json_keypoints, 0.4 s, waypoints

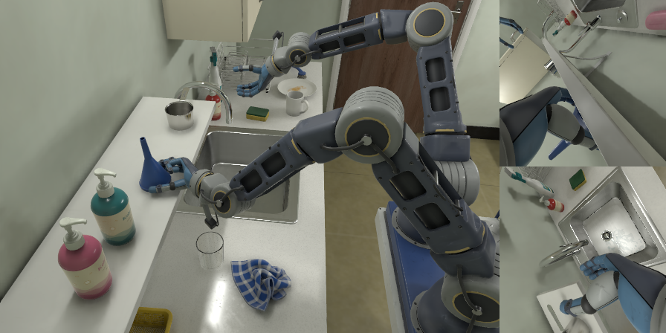R 738 -474 420, 99 3 -11, -9 -28 -96, 61, tips 12 3 104, 18 77 105, 3 76 105, -11 77 102. L 867 -59 367, 98 13 -13, -13 99 0, 66, tips 13 2 105, 20 -78 106, 5 -74 105, -8 -37 46. Camera 560 580 966, 10 -76 -64, -99 -13 0
{"right": {"points": [618.3, -476.9, 432.2, 741.4, -462.4, 458.3, 733.8, -485.1, 380.7], "thumb": [12.3, 2.7, 104.2], "index": [17.6, 76.6, 105.2], "middle": [3.5, 76.4, 105.1], "ring": [-10.6, 77.1, 101.9]}, "left": {"points": [749.4, -74.3, 382.9, 861.9, -16.6, 367.4, 872.9, -101.5, 367.2], "thumb": [12.6, 2.2, 105.0], "index": [19.8, -78.1, 105.7], "middle": [5.3, -73.8, 105.1], "ring": [-8.3, -36.6, 46.5]}}

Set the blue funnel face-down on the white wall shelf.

{"right": {"points": [618.1, -477.0, 432.3, 741.3, -462.4, 458.5, 733.6, -485.2, 380.6], "thumb": [12.4, 2.4, 104.2], "index": [17.5, 76.8, 105.2], "middle": [3.5, 76.6, 105.1], "ring": [-10.6, 77.3, 101.9]}, "left": {"points": [749.7, -74.5, 382.9, 861.9, -14.7, 367.3, 873.5, -103.8, 367.1], "thumb": [12.6, 4.9, 105.0], "index": [19.9, -80.8, 105.6], "middle": [5.3, -76.4, 105.2], "ring": [-8.3, -35.2, 46.8]}}
